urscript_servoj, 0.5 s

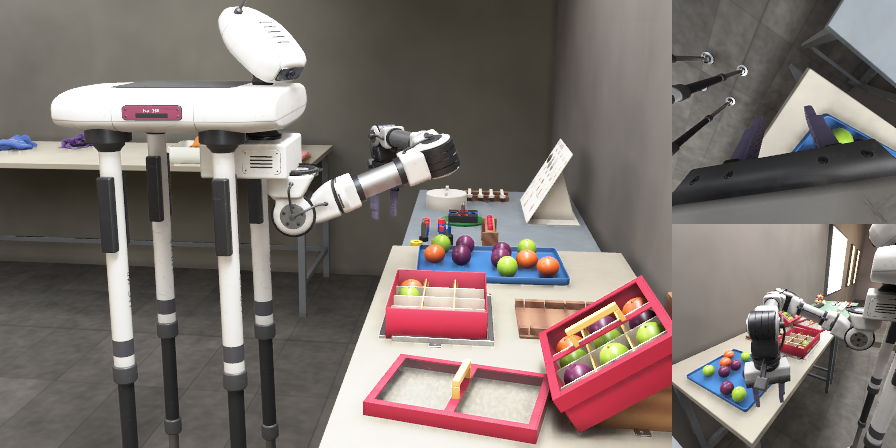R joints -4 110 -82 115 -69 89 -13, 423 386 962, 1 0 -100, 73 68 1, 56. Torso joints 572. Base. Camera 595 -1858 1481, -13 96 -24, 99 14 -1
servoj([-0.0638, 1.9190, -1.4242, 2.0105, -1.2034, 1.5492, -0.2241])
rq_move(126)
set_torso([0.572])
set_base([0.000, 0.000, 0.0000])

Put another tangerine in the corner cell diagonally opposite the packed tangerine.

servoj([0.0461, 1.8951, -1.4166, 1.9928, -1.2212, 1.5713, -0.3478])
rq_move(105)
